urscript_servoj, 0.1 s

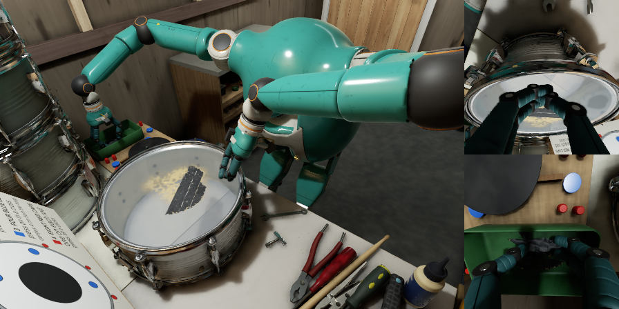R joints 77 101 -75 86 105 -69 2, 440 -559 805, -4 0 -100, 100 0 -4, 40, tips 0 -29 145, 12 28 146, -12 28 146. L joints 130 59 -95 139 -108 60 156, 390 25 914, 34 -28 -90, 74 67 7, 0, tips 0 -5 139, 12 9 138, -12 2 143. Torso joints 402. Base. Camera 718 377 1378, -55 -54 -64, -65 75 -7
servoj([1.3400, 1.7551, -1.3035, 1.4930, 1.8261, -1.2123, 0.0413]) # right
rq_move(175) # right
set_thumb([0.000, -0.029, 0.145]) # right
set_index([0.012, 0.028, 0.146]) # right
set_middle([-0.012, 0.028, 0.146]) # right
servoj([2.2624, 1.0360, -1.6584, 2.4267, -1.8834, 1.0499, 2.7303]) # left
rq_move(255) # left
set_thumb([0.000, -0.005, 0.139]) # left
set_index([0.012, 0.009, 0.138]) # left
set_middle([-0.012, 0.002, 0.143]) # left
set_torso([0.402])
set_base([0.000, 0.000, 0.0000])

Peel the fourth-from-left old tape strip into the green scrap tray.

servoj([1.3409, 1.7092, -1.3172, 1.4350, 1.8201, -1.2482, 0.0244]) # right
rq_move(169) # right
set_thumb([0.000, -0.030, 0.145]) # right
set_index([0.012, 0.029, 0.146]) # right
set_middle([-0.012, 0.029, 0.146]) # right
servoj([2.2291, 1.0244, -1.6812, 2.4208, -1.9202, 1.0413, 2.7410]) # left
set_thumb([0.000, 0.005, 0.146]) # left
set_index([0.012, -0.004, 0.146]) # left
set_middle([-0.012, -0.004, 0.146]) # left
set_base([0.000, 0.000, -0.0001])
